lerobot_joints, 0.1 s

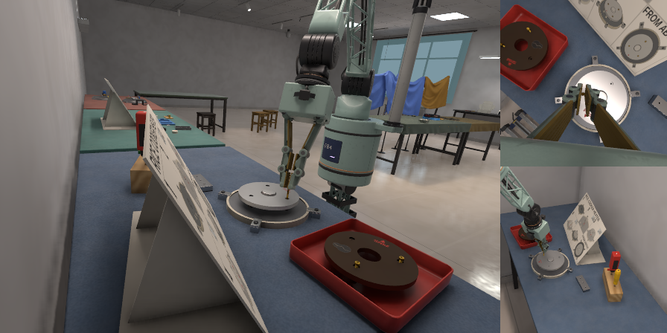R joints -33 46 101 1 14 -1, 791 489 98, 28 18 -94, 54 -84 0, 8. Torso joints 157. Camera 1217 1007 336, -49 -82 -30, -87 49 8
{"j1.pos": -32.7, "j2.pos": 45.8, "j3.pos": 101.0, "j4.pos": 1.0, "j5.pos": 13.8, "j6.pos": -1.2, "grip.pos": 4, "t1.pos": 156.9}

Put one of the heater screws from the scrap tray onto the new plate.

{"j1.pos": -32.7, "j2.pos": 46.1, "j3.pos": 101.2, "j4.pos": 1.0, "j5.pos": 13.2, "j6.pos": -1.3, "grip.pos": 0, "t1.pos": 156.9}
